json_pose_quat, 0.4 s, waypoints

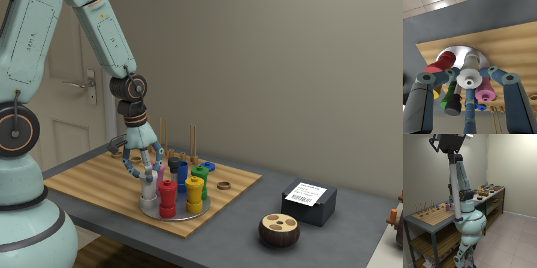R 313 -130 119, 13 -10 -99, 64 77 0, 44, tips 0 -30 146, 25 14 146, -27 16 146. Base. Camera -617 -914 683, 79 51 -35, 55 -84 1
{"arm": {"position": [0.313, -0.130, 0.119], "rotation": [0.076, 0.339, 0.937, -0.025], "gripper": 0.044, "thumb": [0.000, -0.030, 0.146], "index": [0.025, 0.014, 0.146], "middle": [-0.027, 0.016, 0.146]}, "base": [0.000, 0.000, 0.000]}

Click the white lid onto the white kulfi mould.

{"arm": {"position": [0.314, -0.131, 0.114], "rotation": [0.037, 0.340, 0.940, -0.014], "gripper": 0.029, "thumb": [0.000, -0.017, 0.142], "index": [0.010, 0.006, 0.140], "middle": [-0.011, 0.006, 0.140]}}
